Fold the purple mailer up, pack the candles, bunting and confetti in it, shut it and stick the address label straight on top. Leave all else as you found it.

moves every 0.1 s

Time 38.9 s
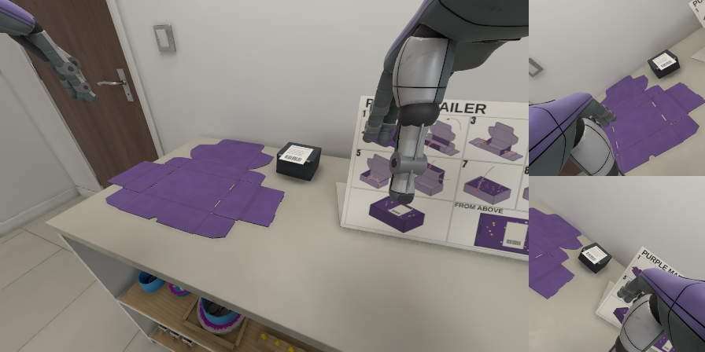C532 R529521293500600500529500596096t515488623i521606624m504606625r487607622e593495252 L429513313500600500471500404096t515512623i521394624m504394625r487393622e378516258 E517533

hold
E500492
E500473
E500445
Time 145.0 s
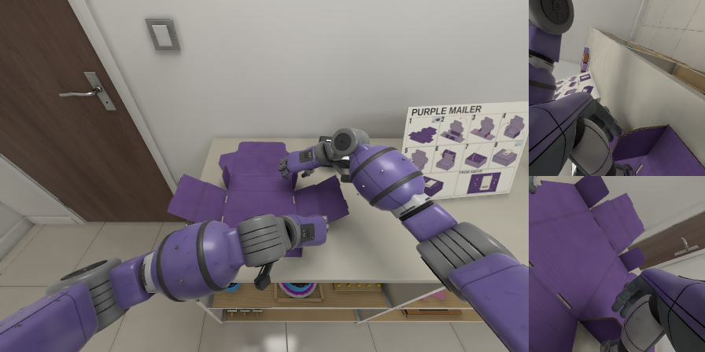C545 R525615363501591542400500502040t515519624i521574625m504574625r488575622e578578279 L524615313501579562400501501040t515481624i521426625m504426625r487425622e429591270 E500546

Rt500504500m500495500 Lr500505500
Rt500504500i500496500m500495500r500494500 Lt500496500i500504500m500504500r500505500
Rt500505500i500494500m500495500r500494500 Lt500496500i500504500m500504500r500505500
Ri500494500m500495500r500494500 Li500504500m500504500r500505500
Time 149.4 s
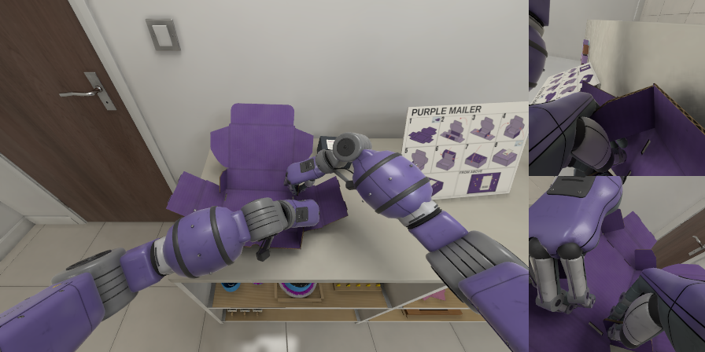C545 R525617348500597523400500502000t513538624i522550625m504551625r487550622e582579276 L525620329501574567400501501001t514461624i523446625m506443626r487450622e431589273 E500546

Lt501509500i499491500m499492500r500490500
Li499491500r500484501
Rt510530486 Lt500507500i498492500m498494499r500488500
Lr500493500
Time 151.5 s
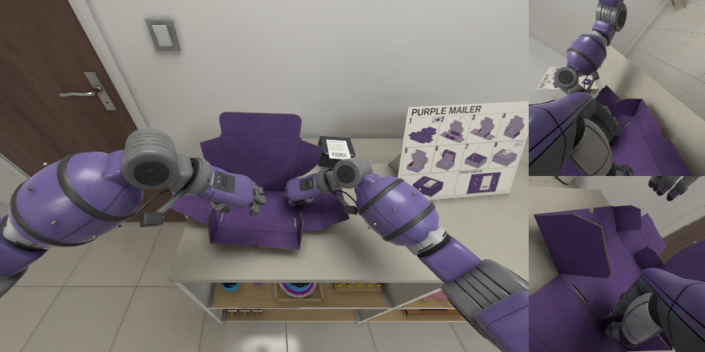C545 R524625343500593535400500502000t517539624i522551626m504551625r488550621e586585266 L482594314501596528400500501045t515483624i521424625m504423625r487423622e397568268 E500546

Rt507529487i497482492 L453514501
L455514501e472481470
L473509501
hold
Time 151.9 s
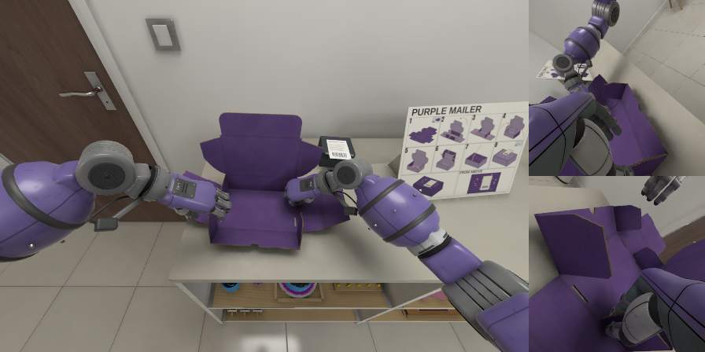C545 R525625343500593536400500502000t517540624i521552626m504552625r488550621e586585266 L465599314501597526400501500045t515483624i521424625m504423625r487423622e386561256 E500546

Rt506528486m500495497
hold
L500502502500501500500t500499500r500501500
L499515509500503500500t501495500i500503500m500501500
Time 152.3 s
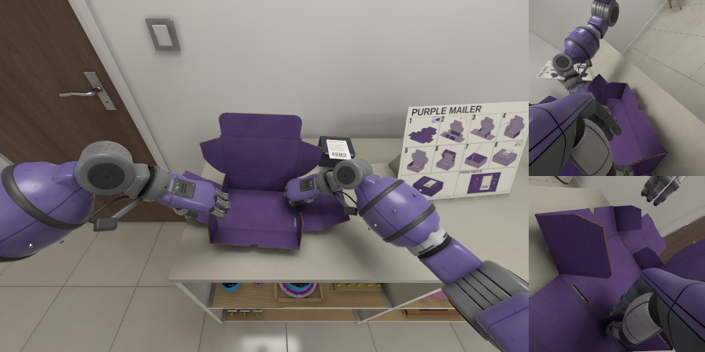C545 R524625343500593535400500502000t517540624i521552626m504552625r488551621e586585266 L465599314501597526400501501045t515483624i521424625m504423625r487423622e386561256 E500546

L498528516500505500500t500499500i500501500m500502500
L499530515500504500500t500496500i500502500m500501500
Rt505527487i498481491 L499528511t500501500i500499500m500501500
L500522507
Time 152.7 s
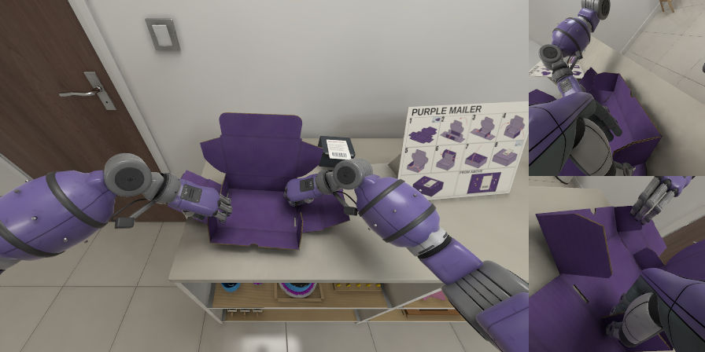C545 R524625343500594535400500502000t517540624i521552626m503552625r488551621e586585266 L464610319502597526400501506040t515480624i521425625m504424625r487424622e390567258 E500546

L501516505
L500509503
hold
hold
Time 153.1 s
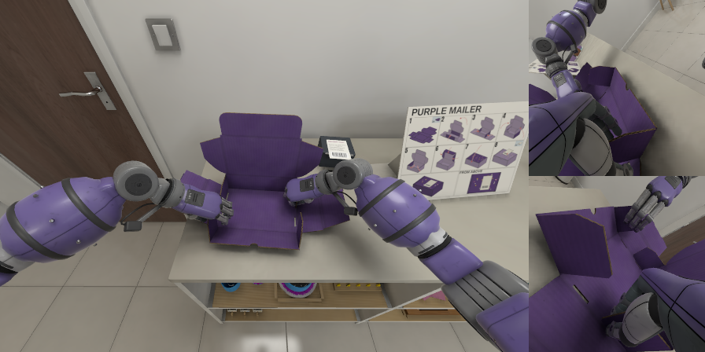C545 R524625343500594535400500502000t516540624i521552626m503552625r488551621e586585266 L464616321502597526400501506041t515481624i521424625m504425625r487424622e391569258 E500546

Lt500498500i500503500m500503500r500503500
Lt500496500i500505500m500505500r500506500
Rt504527487m501495498 Li500505500
Lt500496500i500505500m500505500r500506500
Lt500497500i500505500m500505500r500506500
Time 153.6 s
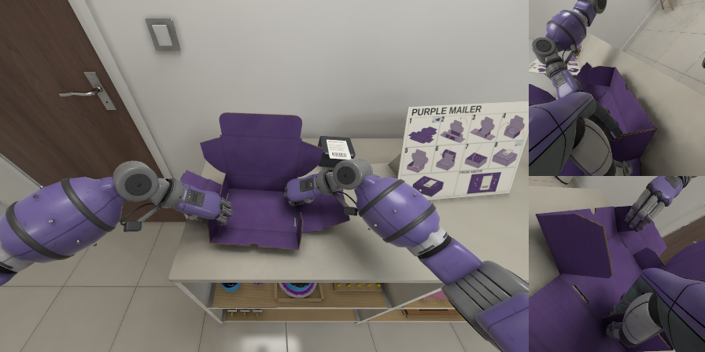C545 R524625343500594535400500502000t516540624i521552626m504552625r488551621e586585266 L464616321502597526400501506033t515477624i521430625m504430625r487430622e391569258 E500546

Lt500497500i500505500m500505500r500506500
Lt500497500i500505500m500505500r500506500
Lt500496500i500505500m500505500r500506500
Lt500496500i500505500m500505500r500506500
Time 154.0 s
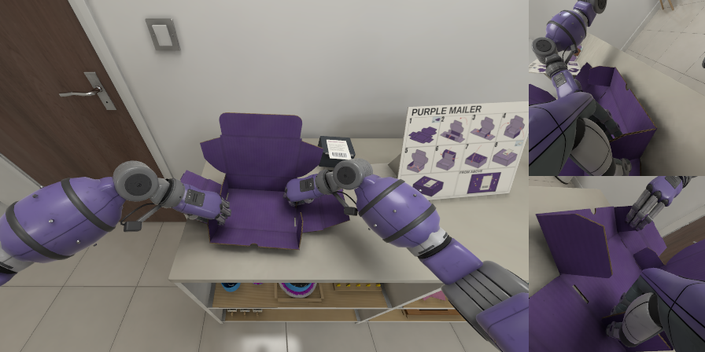C545 R524625343500594535400499502000t516540624i521552626m504552625r488551621e586585266 L464616321502597526400501506023t515474624i521436625m504436625r487438622e391569258 E500546

Lt500496500i500505500m500505500r500506500
Rt503527487 Lt500496500i500505500m500505500r500506500
Lt500496500i500506500m500505500r500506499
Lt500496500i500506500m500505500r500506499
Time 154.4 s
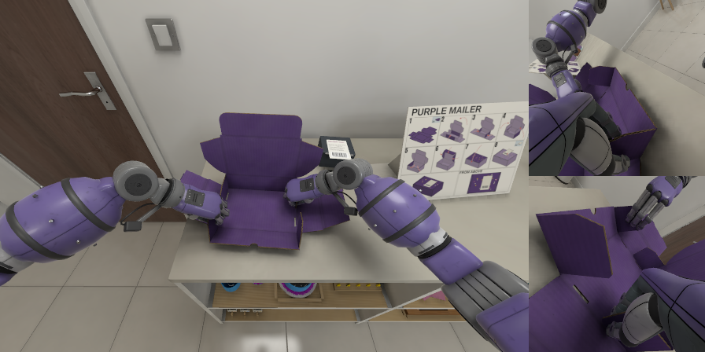C545 R524625343500594535400499502000t516540624i521552626m504552625r488551621e586585266 L464616321502597526400501506012t515469624i521442626m504442625r487445622e391569258 E500546

Lt500496500i500506500m500505500
Lt500496500i500506500m500505500
Lt500495500m500504500
Lt499495500m500503500
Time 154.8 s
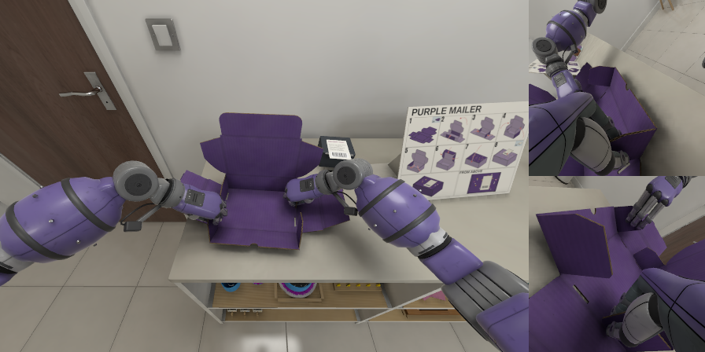C545 R524625343500594535400499502000t516540624i521552626m504552625r488551621e586585266 L464616321502597526400501506002t516465624i521448626m504448625r487449621e391569258 E500546

Lt500499500i500503499m500501500r500501500
Lt501490496i499509497m500503498r500504500
Lt502479491i498514494m500506496
Rt502526488 Lt503472487i498518492m501507496
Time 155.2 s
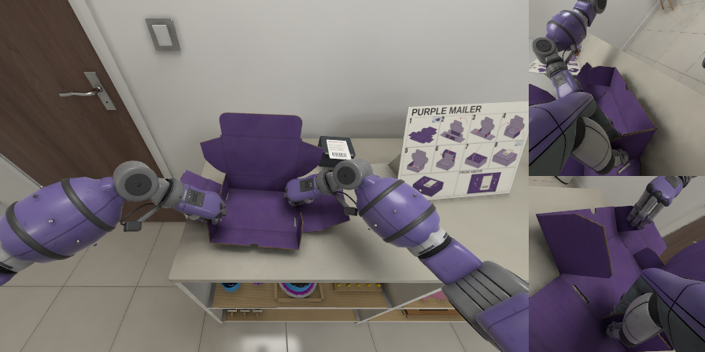C545 R524625343500594535400499502000t516540624i521552626m504552625r488551621e586585266 L464616321502597526400501506000t515463624i520450625m504450624r487451622e391569258 E500546

Lr501504498
Lr502505498
Lm500507497
hold
L501501501m500506497
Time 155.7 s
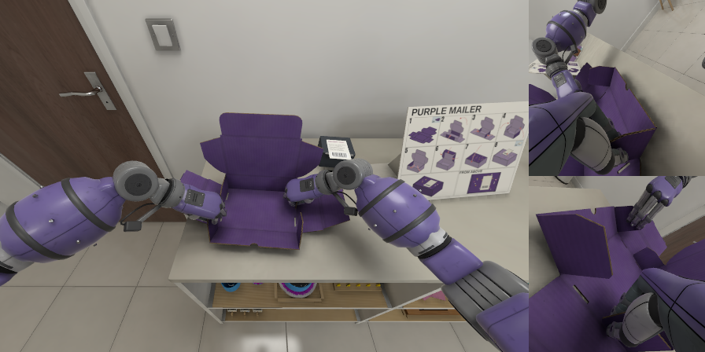C545 R524625343500594535400499502000t516540624i521552626m504552625r488551621e586585266 L464616321502597526400501506000t515463624i520450625m504451625r488452622e391569258 E500546

L502503505497500501500
L503506511495500501500
L504508514494500501500
L504509515494500501500
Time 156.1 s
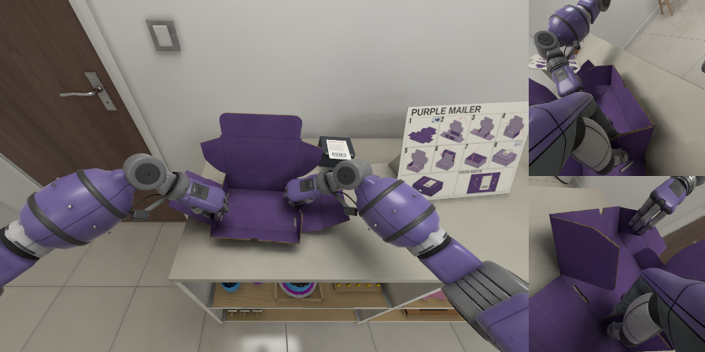C545 R524625343500594535400500502000t515540624i521552626m504552625r488551621e586585266 L466616325502598519400500506000t515463624i520451625m505450625r488451622e395570263 E500546

L503510516494500501500
L503511516494500500500i499515493r501507496
L503512516493500500500
L502512515492499501500
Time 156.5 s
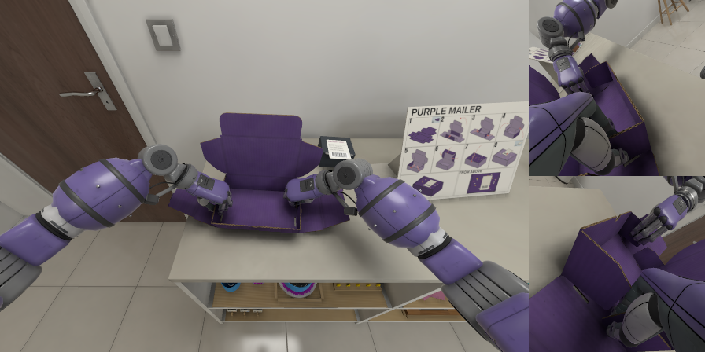C545 R525625343500594535400500502000t515540624i521552626m504552625r488551621e586585266 L466619330501599510400501507000t516464624i521452625m505450625r488450622e402571270 E500546

R502506499504500499500 L502513514492499501500
R501507498509500499500 L502514512493500501500
R501507498512500499500 L501511508496500501500i499513494m500505497
R501508498512500498500
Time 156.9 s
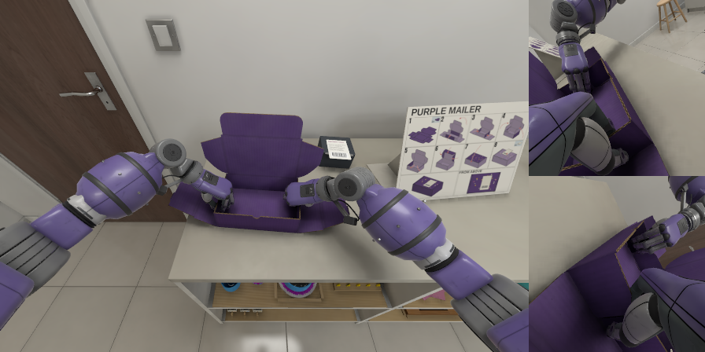C545 R524625343501587549400500502000t515539624i521551626m504552625r488550621e588587262 L467623334500600499400500506000t516464624i518452625m505450625r488451622e408572276 E500546

R501509498512500498500
R502510498512500498500t501527487 Li502515493m500505498
R502510498512500498500
R502511499512500498500
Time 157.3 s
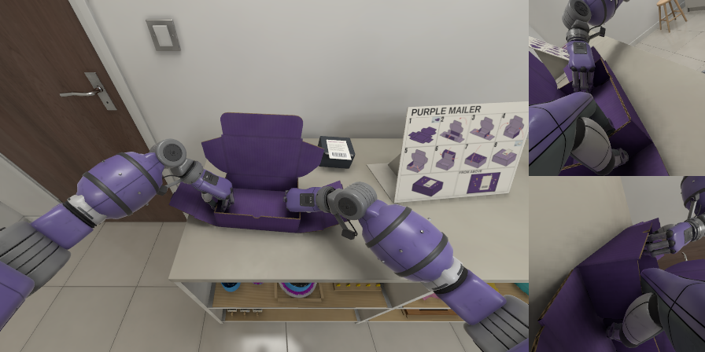C545 R524626342502576565400501502000t515538624i520551625m504551625r488550621e590589255 L467623335500600500400500506000t516463624i520452625m504450625r488451622e408572276 E500546

R502512499512500498500 Li500514494
R502512499511500498500
R502511500507500498500t504529487i499484493m500494497r500497499
hold
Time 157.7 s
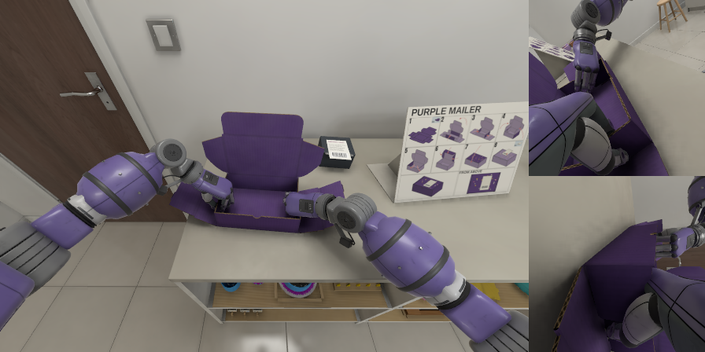C545 R524626342504569572400502503000t515539624i521551626m504551625r488550621e591591250 L467623335500600500400500506000t516463624i519452625m504451625r488451622e408572276 E500546

hold
Lt501479492i501511495m500503498r501505497
Lt500493498i500504499m500501499r500502499
Lt500501500i499499500m500499500r500499500
Lt500501500i498499500m500499500r500499500
Lt500501499i499498500m500498500r500498500
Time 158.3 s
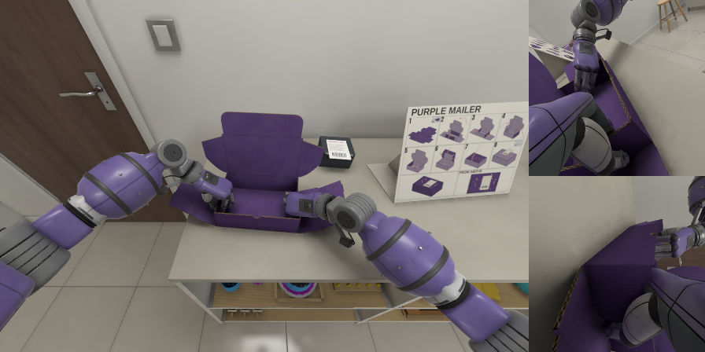C545 R524626342504569572400502503000t515539624i521551626m503551625r487550622e590591250 L467623335500600500400500506001t516466624i519452625m504450625r488450622e408572276 E500546

Lt500501499i499496501m500497500r500497500
Lt500504499i499490501m500492500r500492500
Lt500507500i500483500m500489500r500487500
Lt499506501i502489499r500489500
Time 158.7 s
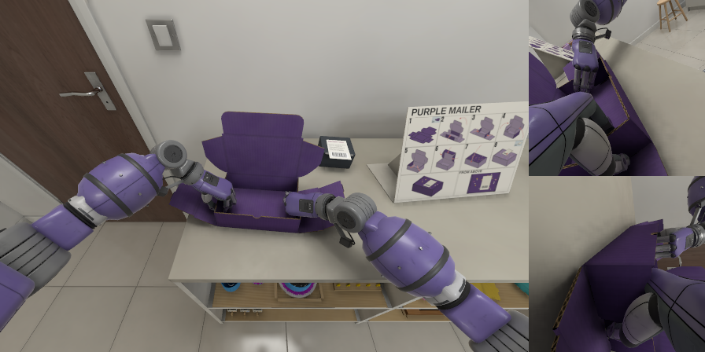C545 R524625342504569572400502503000t515539624i521551626m503551625r487549622e590591250 L467623335500600500400500506012t516470623i518445626m504443625r488443622e408572276 E500546

Lt499502501i502492500r500494500
L500498501t499498501
L500486501t500497500
L500471501t500497500i501500500
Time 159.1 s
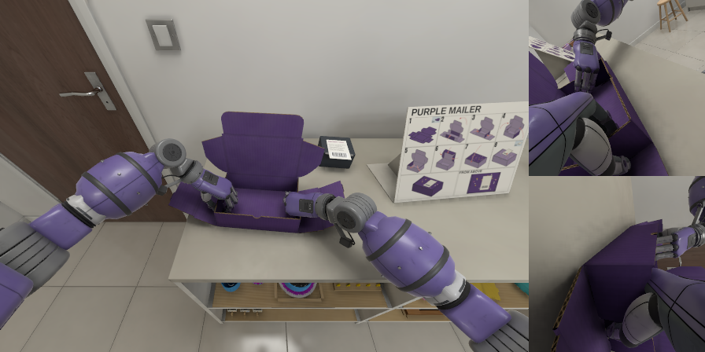C545 R524625342504569572400502503000t516539624i521551626m503551625r487549622e590591250 L467621335500600500400500506019t515472625i520437626m504438625r487437622e408571276 E500546

L501460501t500498500
L500452501
L496449502500499499500t500499500e490479505
L490453503500497497500e488480501
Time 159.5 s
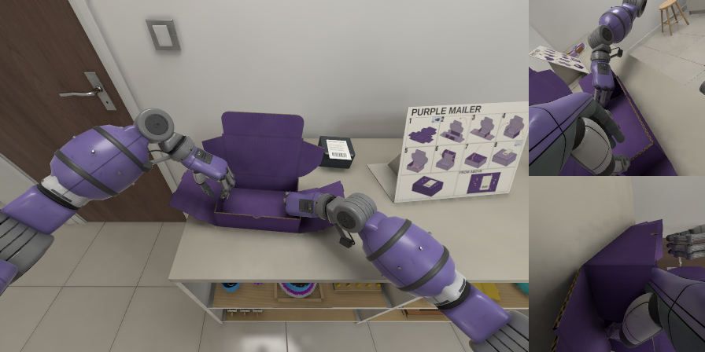C545 R524626342504569572400502503000t516539624i521551626m503551625r487549622e590591250 L466601335500600501400500505017t515470625i521437625m504437625r487437622e404564278 E500546

L475470506501492494500e481488489
L461488508502487491500
L454497509502485490500
L453499510503485490500
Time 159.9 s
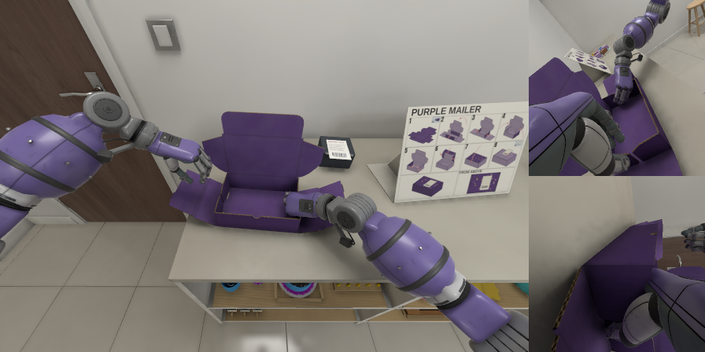C545 R524626342504569572400502503000t516539624i521551626m503551625r487549622e590591250 L452592338512599504401512489017t515469625i521437625m504437625r487437622e395561270 E500546

L454500510503486490500
L453500509503485489500
L455501509503485490500
L457504508503486491500
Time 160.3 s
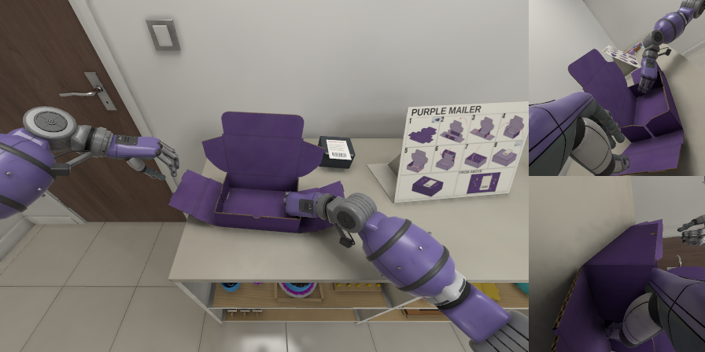C545 R524626342504569572400502503000t516539624i521551626m503551625r487549622e590591250 L431591342526596514410529468017t515469625i521437625m504437625r487437622e387561259 E500546

L465516502502487491500
L474531496502488491500e493508475
L485542491502490493500
L493549488502491494500
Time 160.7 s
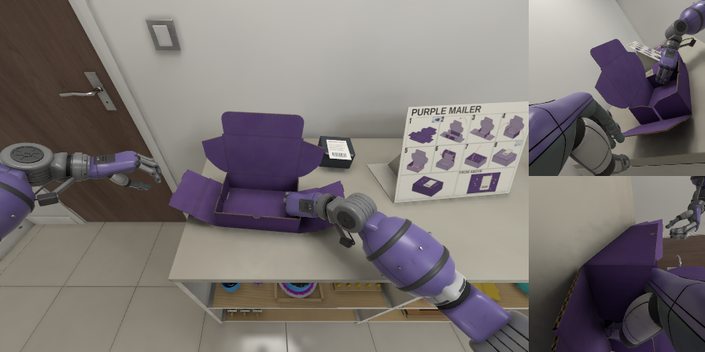C545 R524626342504569572400502503000t516539624i521551626m503551625r487549622e590591250 L419603341535591522422541454017t515469625i521437625m504437625r487437622e385564249 E500546

L500552490501494496500
L504548493500496498500
L504530497
hold
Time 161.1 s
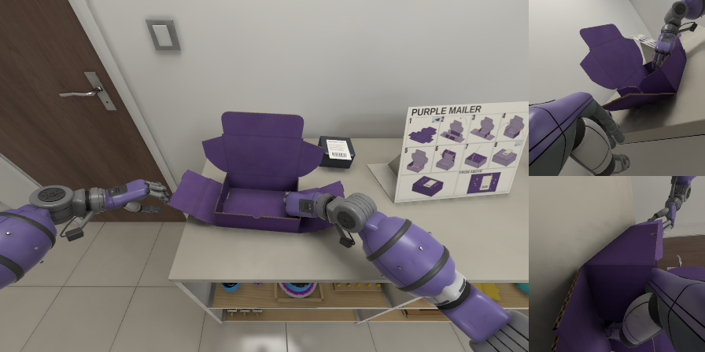C545 R524625342504569572400502503000t516539624i521551626m503551625r487549622e590591250 L420622337537589526427546449017t515469625i521437625m504437625r487437622e389573244 E500546

hold
hold
hold
hold
hold
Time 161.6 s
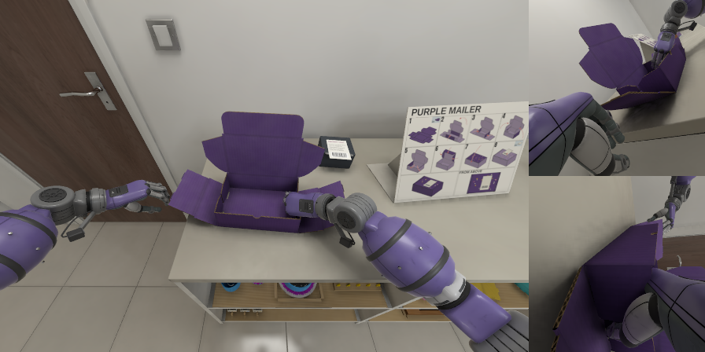C545 R524626342504569572400502503000t516539624i521551626m503551625r487549622e590591250 L420622337537589526427545449017t515469625i521437625m504437625r487437622e389573245 E500546

L500501502
hold
hold
hold
L509498505501503498500t500502500i500498500m500497501r500497500
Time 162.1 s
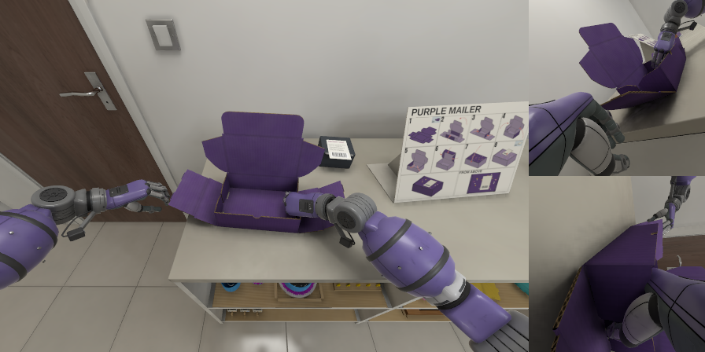C545 R524626342504569572400502503000t516539624i521551626m503551625r487549622e590591250 L420622337537589526427545449017t515469625i521437625m504437625r487437622e389573245 E500546

L518497509502507497500t500503500i500497500
L521496511502508497500t500506500i500494500m500494500r500494500
L521495511502508496500e511503520
L520493511502508495500
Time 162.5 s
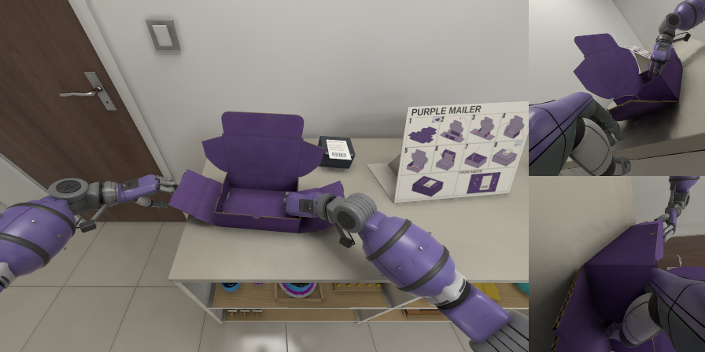C545 R524626342504569572400502503000t516539624i521551626m503551625r487549622e590591250 L428620341545586524424551459027t515474625i521432625m504432625r487431622e393576252 E500546

L519492510503508495500
L518490507503507495500t500503500i500497500m500497500r500498500
L518487503503505494500t500502500i500498500
L518486500502504493500t500504500i500496500m500496500r500496500
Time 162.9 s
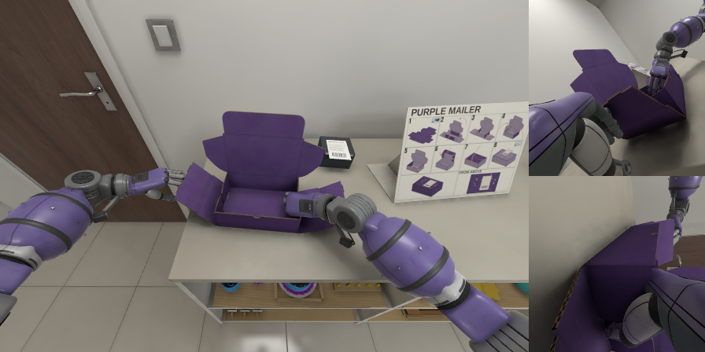C545 R524626342504569573400502503000t516539624i521551626m503551625r487549622e590591250 L437615344554581523425559469032t515477624i521429625m504430625r487429622e398577258 E500546

L517487499502504493500t500502500i500498500r500498500
L518488499503504492500t500504500i500496500m500495500r500496500
L519490499504504490500m500495500
L521493499503504490500t500503500
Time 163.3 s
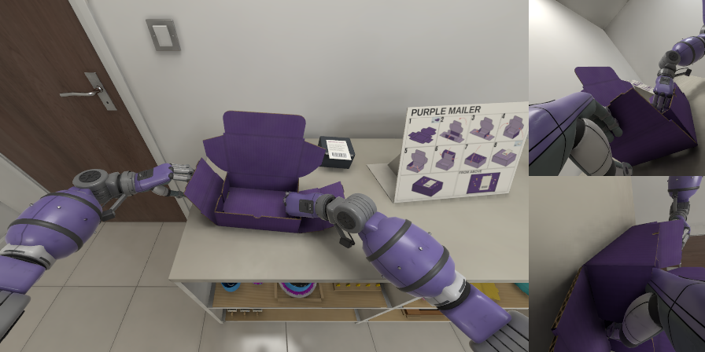C545 R524626342503569573400502503000t516539624i521551626m503550625r488549621e590591250 L445609343565572523432569477040t515480624i521426625m504425625r487425622e401580259 E500546

L521495499503504490500t500502500i500498500m500497500r500498500
L522496498503504490500t500503500i500498500m500497501r500498500
L522498498502503491500i500497500m500498500r500497500e510508502
L523499499502502493500t500504500i500495500m500498500r500497500
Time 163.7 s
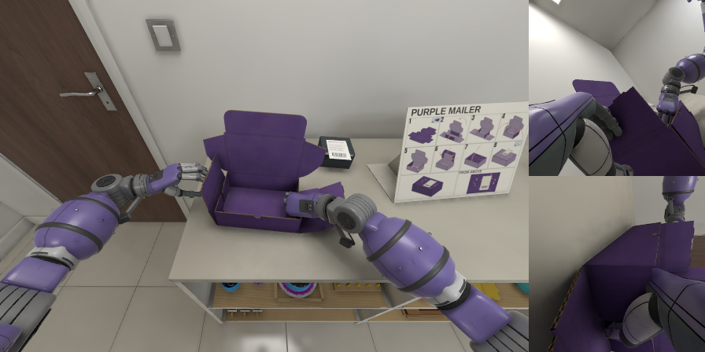C545 R524626342503568573400502503000t516539624i520551626m503550625r488549621e591591250 L455606342576561522442579483045t515483624i521425625m504421626r487423622e406584260 E500546

L524501500502502495500t500502500i500495500m500499500
L524503501501503498500t501504500i500492500m500498500r500496500
L523505502499504503500i500492500m500498500
L521508502497505509500i500492500
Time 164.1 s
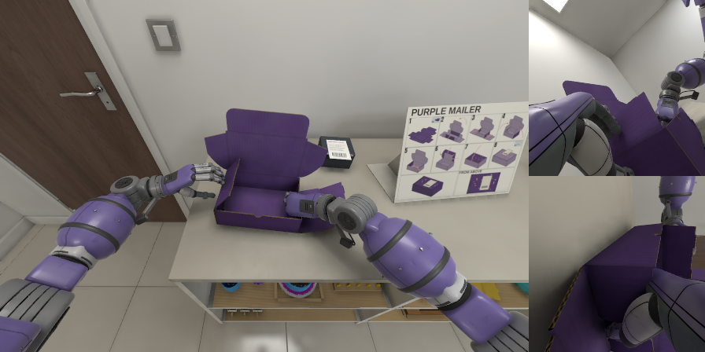C545 R524626342503568573400502503000t516539624i520551626m503550625r488548621e591591250 L465607342579558519443581487052t515487624i521419625m504419625r487419622e410586262 E500546

L518511502497506513500t500499500i500496500m500501500r500501500
L512510504497506516500t500499500
L508509504497506517500t500499500i500502500m500502500r500503500
L505507504498507517500t500499500i500505500m500502500r500503500
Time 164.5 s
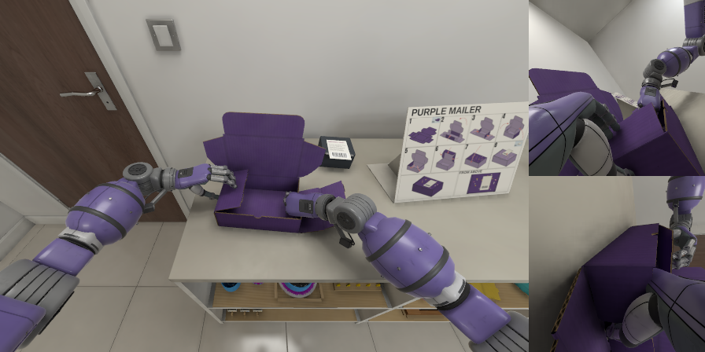C545 R524626343504568573400503503000t516538624i521551626m503550625r488549621e590591250 L470611342568573511428569489055t515488624i521415625m504420625r487419622e411582268 E500546

L503507505498507518500i500508500m500504500r500505500
L501506506498507517500i500505501r500505500
L500506505498506517500i500505501m500499501e501483517
L500506505499506517500t500499500i501500500m500500501r500503500e501483516
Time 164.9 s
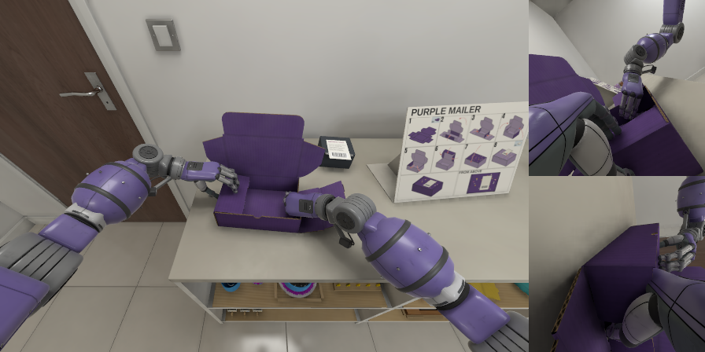C545 R524626343504568573400503504000t516539624i521551626m503550625r488549621e590591250 L470614343545589502411545497050t515488624i521422626m504422625r487425622e411576275 E500546

L501505505500505518500t500492499i500503499m500501500
L501506505500504518500i500503499
L501507504500503518500
L501512505501505516500
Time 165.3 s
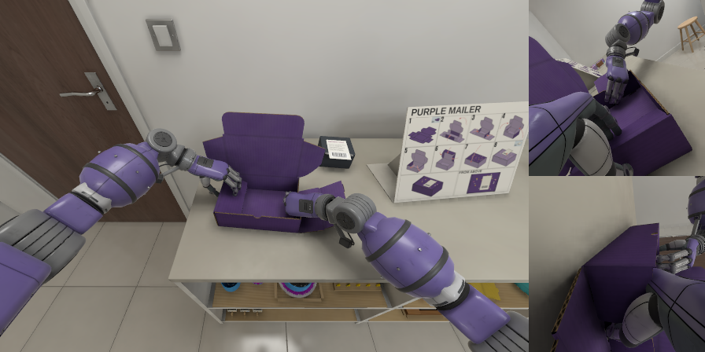C545 R524626343504568573400503504000t516538624i521551626m503550625r488549621e590591250 L469616345520598500402520503042t515480624i521424625m504422625r487426622e413570281 E500546

L502517507501508515500t500496500i500504500m500504500
L502522506500507513500r500502500
L500522504500503510500i500505500m500504500
L499515502501501506500t500497500i500505500m500504500
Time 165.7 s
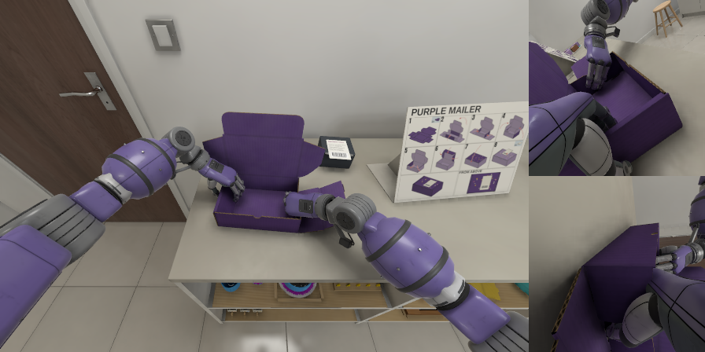C545 R524626342504568573400502504000t516538624i521551626m503550625r488549621e590591250 L469624347501600499401501512036t515477624i521427625m504426625r487428622e420568286 E500546

L499505501t500497500i500505500r500502500
L498502501500500500500t500495499i500505499m500504499
L497501502t500494499i500507499m500504499
L497501502t500494499i500508499m500505499r500502499
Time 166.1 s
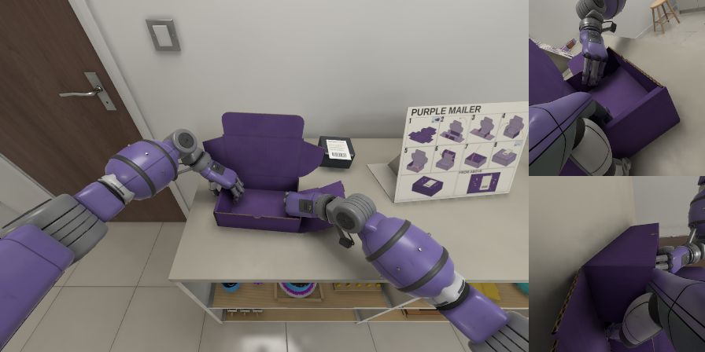C545 R524626342504568573400502504000t516539624i521551626m503550625r488549621e590591250 L469625347500600500401500513030t515473623i521428625m504428625r487429622e420568286 E500546

L496501501t500494499
L495501501500500498500t500495499i499509498m500505499r500502499
L495502502500500496500t501495499i499510498m500506499
L495502502499499496500t501495499i499511498
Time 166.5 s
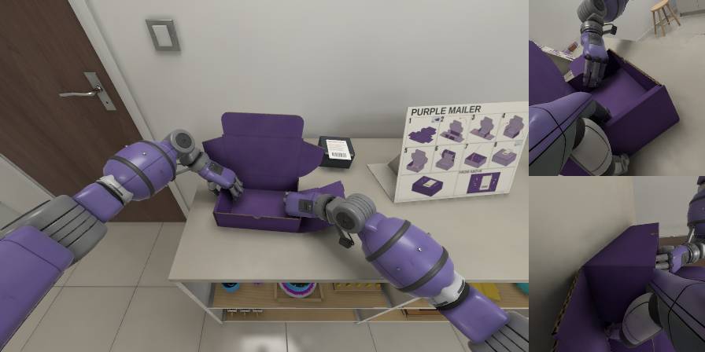C545 R524626342504568573400502504000t516539624i521551626m503550625r488549621e590591250 L468625347504600500401504513024t516468622i521429626m504429625r487430621e420569286 E500546

L495501502499499496500t501494498i500512497m500507498
L495501502500500496500t500494498r500502500
L496501502501500496500t500493498i500513497m500508498
L496501501507499497500t500493498i499514497
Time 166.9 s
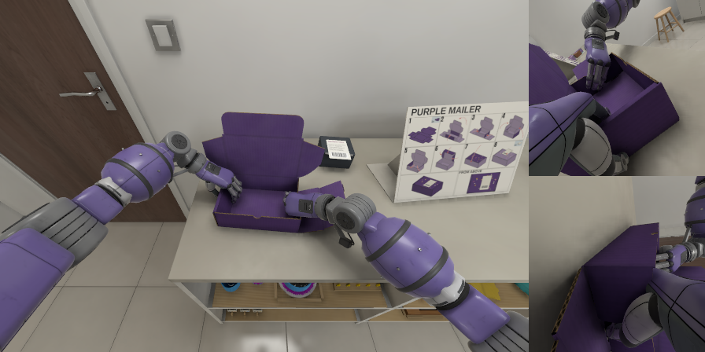C545 R524626342504568573400502503000t516539624i521551626m503550625r488549621e590591250 L468625347509600500401509514023t516467622i521429625m504429625r487430621e420570285 E500546

L496501499514498498500t501492498r500503499
L496501498518497500500t501491497i499515496m500508497
L497502499519497501500t501490497m500509497r500503499e474505476
L497502499519498502500t501489497i499516496
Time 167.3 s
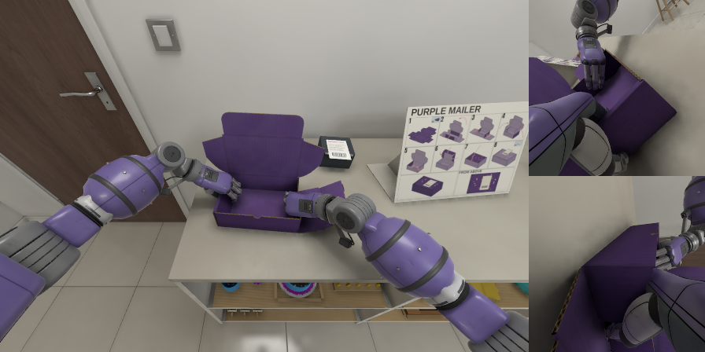C545 R524626343504568573400502504000t516539624i521551626m503550625r488549621e590591250 L468625347510597524401507513022t516467622i521429625m504430625r487432621e409573276 E500546

L497502499519499503500t501487496i499516496
L497503499519499503500t501486495i499517496
L497504500519499503500t501485494i500517495r500502500
L497504500519499502500t501484494i500518495
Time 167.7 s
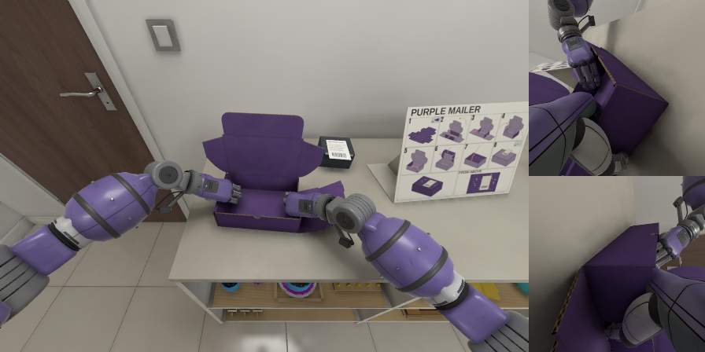C545 R524626343504568573400502504000t516539624i521551626m503550625r488549621e590591250 L468625347507586550401500513021t516467622i521430625m504432625r487434620e402575267 E500546

L496504500519499500500t501483493m500508497
L497503500517500499500t501482493i499518495r500502500
L497503500514500499500t502479491i499521494m501509497
L498504500513500500500t501478491r501502500
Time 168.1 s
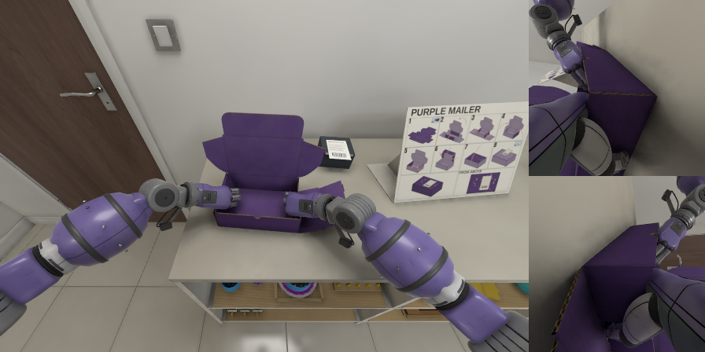C545 R524626343504568573400502503000t516539624i521551626m503550625r488549621e590591250 L468625347507572569401499512017t518466622i522433625m504435624r487436620e399578260 E500546

L497506500514500500500t500476490i498521494m501508498r501502500
L497507500514500499500t500473488i498522493m500509497r500502500
L496509499513501499500t500472487i498522493m500509497r500502500
R503512500 L497511499513502499500t499470486i499523492m500510497r500502500
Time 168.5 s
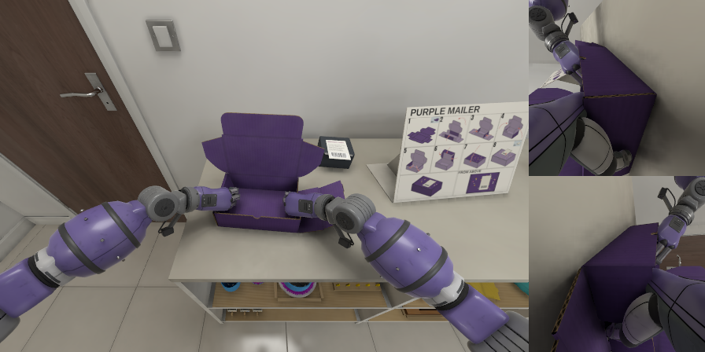C545 R524626343504568573400502504000t516539624i520551626m503550625r488549621e590591250 L468624347506565576401498510015t521466623i521434625m505437624r488438620e398579257 E500546

L497512499514502499500
Lt498470486i499524492m500511497r500503500
hold
hold
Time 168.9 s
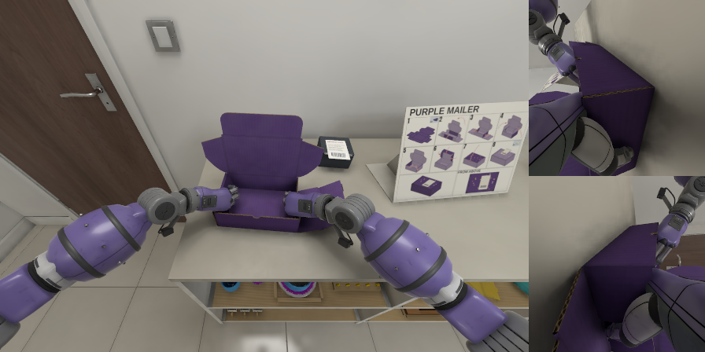C545 R524626343504568573400502504000t515539624i520551626m503551625r487549622e589592251 L467622348504558581401492511013t525463622i521434626m505437625r488441621e398580256 E500546

Li499525491r500503499
L498516495t497478491i499519494m500508497r500502499
L498513496501501495500t498492497i499507498m500503499r500501500
L498510496497501495500t500501500i499500500m500499500r500499500
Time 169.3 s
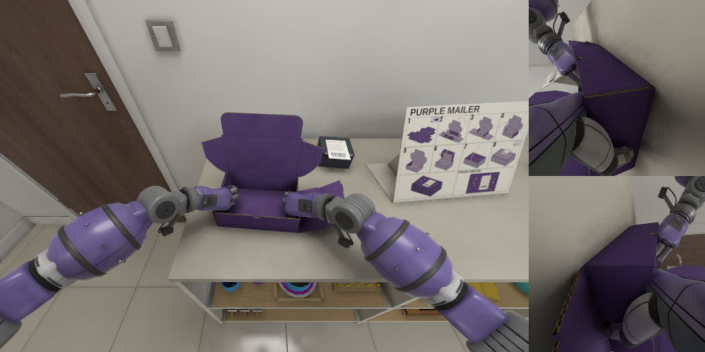C545 R524626343504569573400502504000t516539624i520551626m503550625r487549622e589592250 L467623348503562578401494509014t524464623i521432626m504436625r488441621e398580256 E500546

L499505497495501494500t500502500i500499500m500499500r500498500
L498501499495503499500t502501500i501499500m500499500r500498500
L499499501490502501500t501502500i501498500m500499500r500498500
L501500502486501501500t500503500i500498499m501499499r500497500
